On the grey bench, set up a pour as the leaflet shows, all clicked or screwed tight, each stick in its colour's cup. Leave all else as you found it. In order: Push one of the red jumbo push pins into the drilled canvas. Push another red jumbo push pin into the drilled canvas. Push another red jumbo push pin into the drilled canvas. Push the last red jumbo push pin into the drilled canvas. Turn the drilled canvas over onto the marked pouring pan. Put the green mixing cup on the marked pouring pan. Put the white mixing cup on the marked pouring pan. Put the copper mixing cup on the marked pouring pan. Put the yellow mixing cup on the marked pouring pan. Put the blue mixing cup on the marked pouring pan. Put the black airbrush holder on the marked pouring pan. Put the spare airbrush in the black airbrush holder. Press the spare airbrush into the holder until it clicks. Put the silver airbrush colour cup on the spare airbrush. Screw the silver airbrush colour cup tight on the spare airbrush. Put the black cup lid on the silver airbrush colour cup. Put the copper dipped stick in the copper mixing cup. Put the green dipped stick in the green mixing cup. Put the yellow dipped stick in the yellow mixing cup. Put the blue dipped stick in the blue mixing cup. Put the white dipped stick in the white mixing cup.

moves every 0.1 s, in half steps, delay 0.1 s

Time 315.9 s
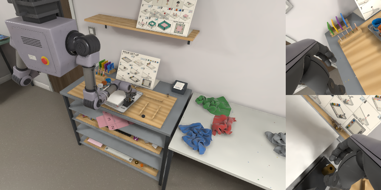C538 R481742548501600498532501595035t515522624i523571625m505572625r489540566l473538560e433678458 L343694595496600492462491408057t515489624i524418625m505417626r489460566l473462560e301672508

R499440502
R499442502
R500464500
hold
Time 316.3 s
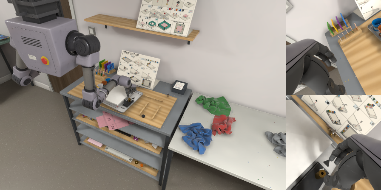C538 R481731548501600499532501595035t515522624i523571625m505572625r489540566l473538560e432678457 L343694595496600492462491408057t515489624i524418625m505417626r489460566l473462560e301672508

hold
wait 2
Rt500497501i501505501m500496498
Rt500487502i502516502m500483487
Rt500475501i503526501m500474469
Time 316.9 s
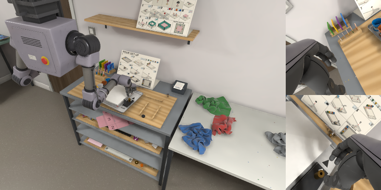C538 R481731548501600498532501595039t515518625i523577626m505566622r489540566l473538560e432678457 L343694595496600492462491408057t515489624i524418625m505417626r489460566l473462560e301672508

Rt500471498i502527498m500477460
Rt500478497i502518497m500489468
Rm500497480
Rm500499491
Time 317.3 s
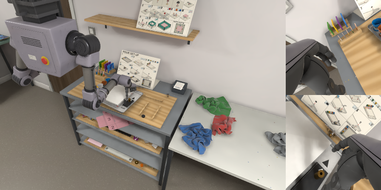C538 R481731548501600498532501595069t515490624i526603625m505544582r489540566l473538560e432678457 L343694595496600492462491408057t515489624i524418625m505417626r489460566l473462560e301672508

Rm500500495
B501500501
B508500505
Rm500500499 B522500514
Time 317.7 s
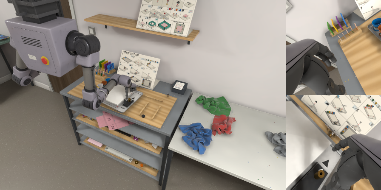C538 R481731548501600498531501595071t515488623i526604624m505543575r489540566l473538560e432678457 L343694595496600492462491408057t515489624i524418625m505417626r489460566l473462560e301672508

B537501525
B550502534
R500498504 B558503539
B561503540
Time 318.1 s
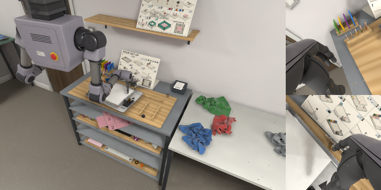C538 R481731570501600499524501597071t515488623i526605624m505543574r489540566l473538560e437678473 L340694607497600492469491405057t515489624i524418625m505417626r489460566l473462560e304672515

B561503540
B553502535
B540501528
B526501518
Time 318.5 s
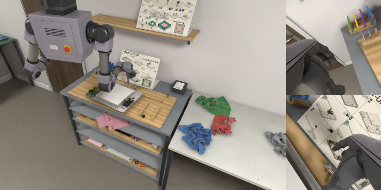C538 R478731603502600499514501599071t515488623i526605624m505543574r489540566l473538560e445678502 L333694624498600491479491403057t515489624i524418625m505417626r489460566l473462560e308672529

B511500508
hold
hold
hold
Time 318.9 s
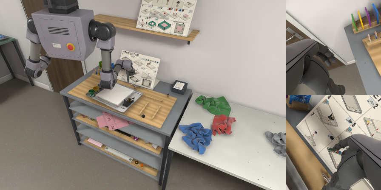C538 R477731608502600498512501599071t515488623i526605624m505543574r489540566l473538560e447678510 L332694626498600491481491402057t515489624i524418625m505417626r489460566l473462560e309672533

hold
hold
R500500500500498500500i500499501
R507502499500490500500t500503501i499492501
R513502497500480500500t500507501i499488501
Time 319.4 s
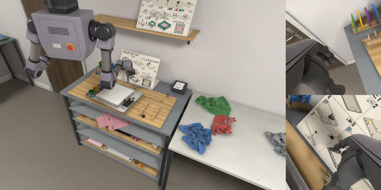C538 R477731608501600499511501599071t515488623i526605624m505543574r489540566l473538560e447678510 L332694626498600491481491402057t515489624i524418625m505417626r489460566l473462560e309672533

R516502499500470500500t500510501i499487500
R514502503502466501500t500511500i499489495
R514504503501462503500t500510498i499490491
R515504501499460502500t500511493i499490487
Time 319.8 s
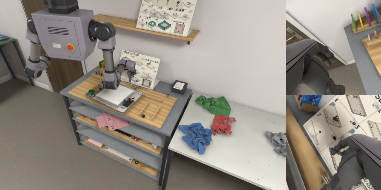C538 R479731609502600499493501600053t515498624i524589625m505543574r489540566l473538560e455678509 L332694626498600491481491402057t515489624i524418625m505417626r489460566l473462560e309672533

R514502503500460500500t500511489i499491488
R514502503502460501500t500510486i499490493
R514502503501460503500t500510490i499490497
R515504501499460502500t500510495i499495500
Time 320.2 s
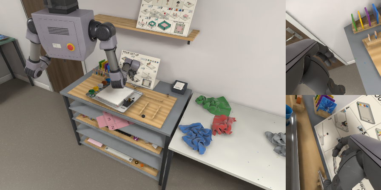C538 R483732609501600500461500592030t515514611i523574610m505543574r489540566l473538560e470677512 L332694626498600491481491402057t515489624i524418625m505417626r489460566l473462560e309672533

R512502502499462502500t500508499i500498500
R512504502499460502500t501505499i500494498m500500499r500500499l500500499
R514502503502460501500t500499500i500498500m500501500r500501500l500500499
R514502503502462501500t500502500m500500501l500501500
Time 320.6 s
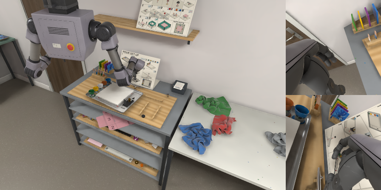C538 R485733609500600500440501580019t515522609i523569609m505543574r489540566l473538560e476675516 L332694626498600491481491402057t515489624i524418625m505417626r489460566l473462560e309672533

R512504502500460500500t500503499i500497499m500500501l500500501
R512504504499460502500t501512496i499489495m500500497r500500498l500500498
R512504504499462502500t500501500i500501500m500500499r500499500l500499500
R515502501499462502500
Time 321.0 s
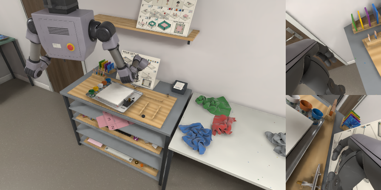C538 R488734610500600500418499557009t516529607i522561607m505544573r489541565l473538558e482673526 L332694626498600491481491402057t515489624i524418625m505417626r489460566l473462560e309672533

R514502503500460500500m500500502
R514502503500460500500
R512504502500460500500
R512504502499460502500
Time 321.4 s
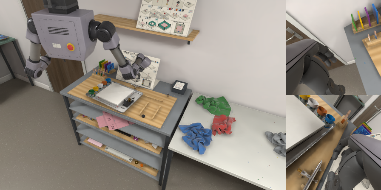C538 R490734611499600500406499535016t515525608i523568609m505544574r489540566l473537559e484671533 L332694626498600491481491402057t515489624i524418625m505417626r489460566l473462560e309672533

R512504502499460502500
R513504505500462500500
R514504503500464500500
R512502502500468500500
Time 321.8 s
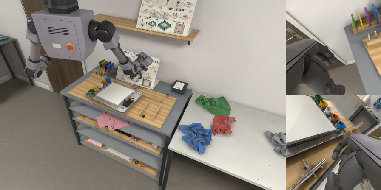C538 R493735611498600500400498505017t515524609i523568609m505544574r489540566l473537559e484667546 L332694626498600491481491402057t515489624i524418625m505417626r489460566l473462560e309672533

R511502501500470500500
R508502502500476500500
R506502501500486500500
hold
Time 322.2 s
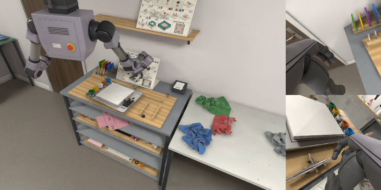C538 R495736612498600500401498486017t515524609i523568609m505544574r489540566l473537559e483664553 L332694626498600491481491402057t515489624i524418625m505417626r489460566l473462560e309672533

hold
hold
R492518489
R487538477498500499500
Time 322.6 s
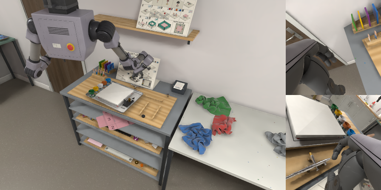C538 R496736611498600500401498485017t515524609i523568609m505544574r489540566l473537559e483665552 L332694626498600491481491402057t515489624i524418625m505417626r489460566l473462560e309672533

R483552468
R486550475
R491544482501502498500
R495542488
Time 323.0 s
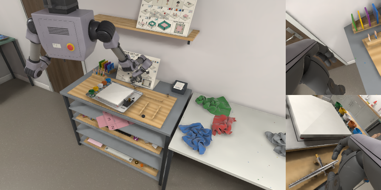C538 R493744606498600499401498485017t515524609i523568609m505544574r489540566l473537559e481666551 L332694626498600491481491402057t515489624i524418625m505417626r489460566l473462560e309672533

R498534495
R499524502
R501512503
hold
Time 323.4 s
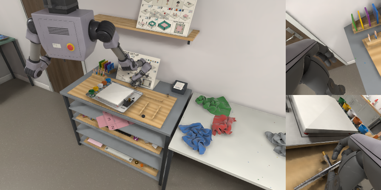C538 R492752605499600500401499485017t515524609i523568609m505544574r489540566l473537559e480665553 L332694626498600491481491402057t515489624i524418625m505417626r489460566l473462560e309672533

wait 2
Rt500502500i500499500
Rt500505500i499495500
Rt500505500
Ri500495500
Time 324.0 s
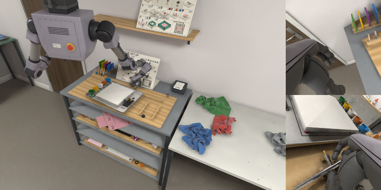C538 R492752605499600500401499485013t515527609i523565609m505544574r489540566l473537559e480665554 L332694626498600491481491402057t515489624i524418625m505417626r489460566l473462560e309672533

Ri499495500
Rt500501500i499495500
Rt500502500i500495500
Rt500500499i500499499
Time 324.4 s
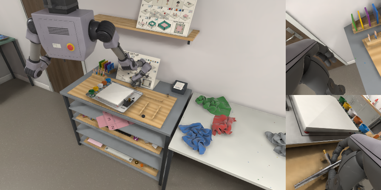C538 R492752605499600500401499485008t515529609i522560610m505544574r489540566l473537559e480665554 L332694626498600491481491402057t515489624i524418625m505417626r489460566l473462560e309672533

Rt501504498i500497498m500500498r500501498l500501498
Rt501507497i499494496m500500497r500500497l500500497
Rt501508497m500500497
Rt501509497i499491496m500500497r500500497l500500498
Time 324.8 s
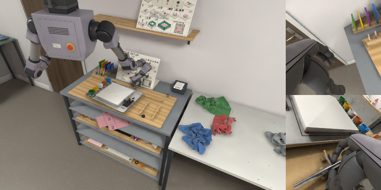C538 R492752605499600500401499485007t515530608i522560609m505544572r489540563l473537557e480665554 L332694626498600491481491402057t515489624i524418625m505417626r489460566l473462560e309672533

Rt501507498i499492497m500500497r500500497l500500498
Rt501504499i500495498m500500497l500500498
Rm500500497r500500497l500500498
R500498500m500500497l500501498
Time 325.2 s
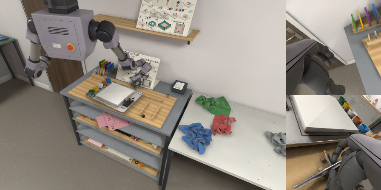C538 R492752605499600500401499485006t515530608i522559610m505544569r489540560l473537555e480665554 L332694626498600491481491402057t515489624i524418625m505417626r489460566l473462560e309672533

R500490500m500500497r500501498l500501498
R500476500
R500462500m500501497r500501499l500501499
R498454499
